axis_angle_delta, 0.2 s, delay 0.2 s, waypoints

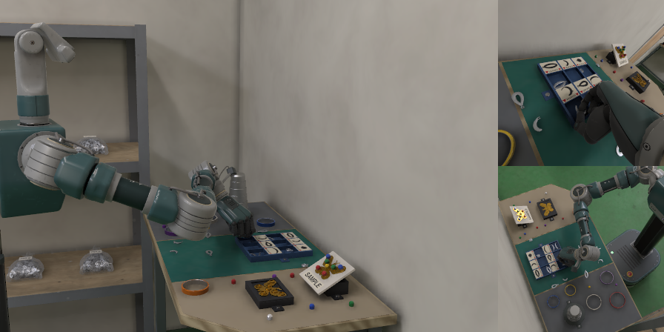R 603 -98 20, 22 7 -97, 36 -93 1, 0, tips 17 36 106, 19 51 108, 7 44 69, -10 41 61, -22 40 55. Base. Camera -128 -1411 573, 48 85 -22, 87 -49 1

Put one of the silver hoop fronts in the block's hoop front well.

position: -0.1 0.2 -0.9; rotation: 0.72 0.37 0.59 0.5; gripper: 0.0; thumb: 0.0 0.2 -0.1; index: 0.0 -0.2 -0.1; middle: 0.0 0.0 0.0; ring: 0.1 0.0 0.0; little: 0.0 0.0 0.0
base: 0.0 0.0 0.0
